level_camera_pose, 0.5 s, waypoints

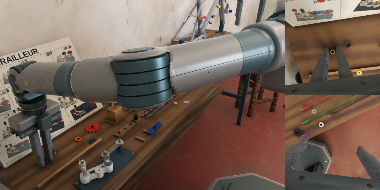R 555 314 1434, 0 100 0, 93 0 37, 128. L -285 527 610, 0 100 0, 56 1 83, 18. Base. Camera 1323, 0 46 89, 100 0 0
R639579609500600500593500537128 L429632403500600500556501583018 B500500500

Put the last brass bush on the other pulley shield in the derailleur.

L429632402500600500556501583009
